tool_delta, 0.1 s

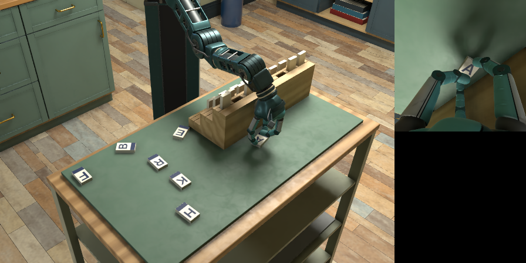R 219 887 1061, 0 100 0, -82 0 57, 41, tips 0 12 133, 32 19 155, -32 19 155. Base. Camera 1776, 0 63 78, 100 0 0

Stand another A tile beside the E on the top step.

R502499486501500500485t500500500i488493497m512493498 B500500500
